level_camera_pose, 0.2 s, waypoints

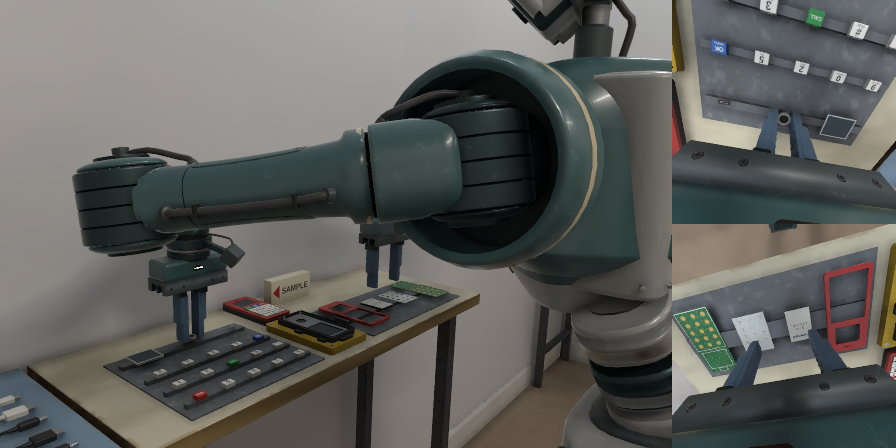R 100 281 1013, -1 100 0, -64 0 -76, 64. L -219 311 787, 0 100 1, -65 0 -76, 17. Base. Camera 341, 0 17 99, 100 -2 0
R525570503499600500436500424064 L445578447500600501435500424017 B500500500

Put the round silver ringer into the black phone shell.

L452574450500600501435500424014
